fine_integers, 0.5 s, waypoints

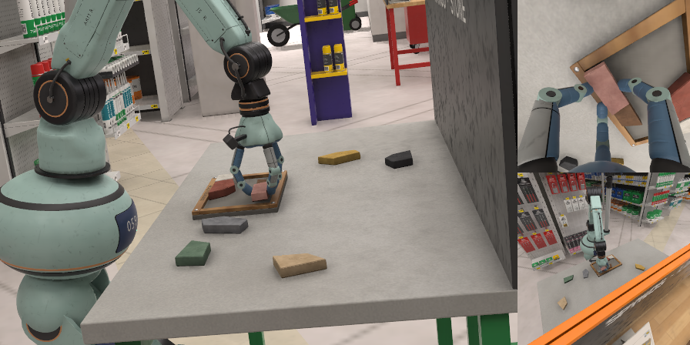R 391 -150 39, 1 0 -100, -51 86 -1, 36, tips 0 -25 145, 28 15 147, -20 8 144. Base. Camera 621 -1813 485, -14 96 -24, 99 11 -13
39073,-14961,3941,-8227,30243,-80,3640,0,-2482,14452,2824,1528,14668,-1995,849,14434,0,0,0

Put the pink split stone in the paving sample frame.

39178,-14925,3112,-8359,30211,-69,2186,0,-2282,14402,2125,1077,14418,-1644,899,14334,4,-1,0
